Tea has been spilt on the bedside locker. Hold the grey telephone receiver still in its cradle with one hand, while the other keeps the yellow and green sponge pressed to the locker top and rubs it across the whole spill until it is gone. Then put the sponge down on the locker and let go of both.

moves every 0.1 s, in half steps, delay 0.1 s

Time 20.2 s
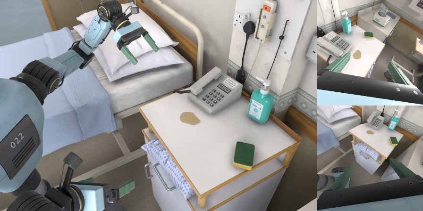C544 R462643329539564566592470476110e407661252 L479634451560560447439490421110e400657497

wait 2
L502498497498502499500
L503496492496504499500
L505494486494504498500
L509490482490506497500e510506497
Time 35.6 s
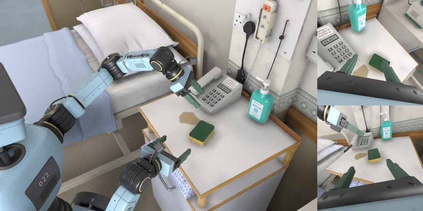C544 R505683388558530576580500440092e430711302 L528672432564574481472500404070e439665484

R522502517 L506482548500470500500
R522502514 L507480560500458500500
R519502515 L507480570500452500500
R519504512 L506482575500450500500e502484494
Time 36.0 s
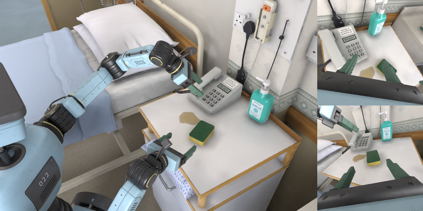C544 R510684392557529576580500440092e432707307 L530667446567574502503500400070e439663484

R516502512 L504488561500460500500e502484494
R514500511e505484504 L502492544500470500500
R512502507e507482500 L501498541500474500500
R511504506e504486498 L504500548500472500500
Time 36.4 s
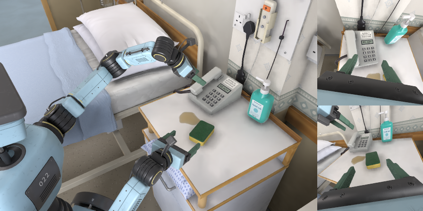C544 R513684395558529576580500440092e433704309 L530665458564574519529500404070e439661483

R510502507 L504504561500464500500
R508500506 L503508568500456500500
R506502505 L502510557502464501500
L501506538502476501500
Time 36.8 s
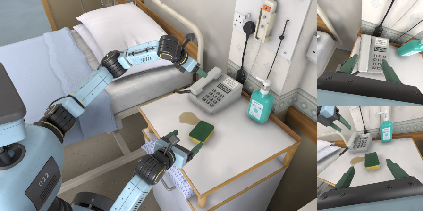C544 R515684396558529576580500440092e434703310 L531666471556574537555500416070e441660482

R502500501 L501502518500486500500
hold
hold
hold
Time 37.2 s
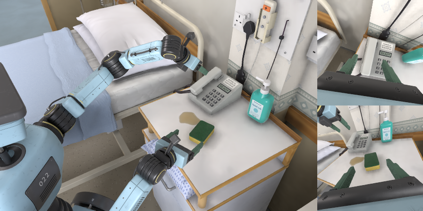C544 R515684396558529576580500440092e434702310 L531667474554574540560500420070e441660481

R507510510503500500500e503494502 L508518509
R517520523e501488508 L519538517500498500500
R523528533504500498500e501488518 L526554525499496502500
R525532534505500496500e503486525 L528558526
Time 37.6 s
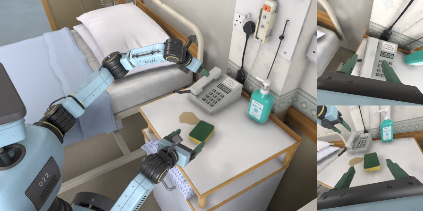C544 R518687400558528577580501440092e434701311 L534672476553574541561500421070e441661481

R524532531e501486531 L526556522500498500500
R523530530e499484534 L523550520
R517526523e500484530 L517540513
R513518515e499488524 L513532510
